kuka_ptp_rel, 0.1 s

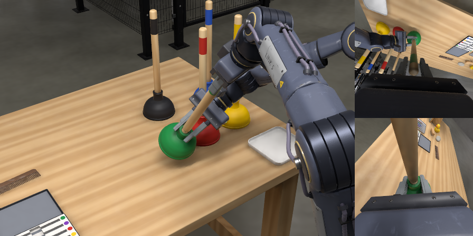R joints -10 46 3 78 44 38 47, 622 48 127, 31 77 -55, 83 6 55, 31. L joints -31 7 8 86 -33 66 -138, 473 78 349, 59 -13 -80, 2 99 -14, 32. Torso joints 407. Camera -97 790 869, 59 -59 -56, -72 -69 -3

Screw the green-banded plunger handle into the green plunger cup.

R: GRIP(21.5)
L: PTP_REL {A1 -0.62, A2 0.22, A3 -0.62, A4 -1.00, A5 0.67, A6 1.01, A7 11.88}
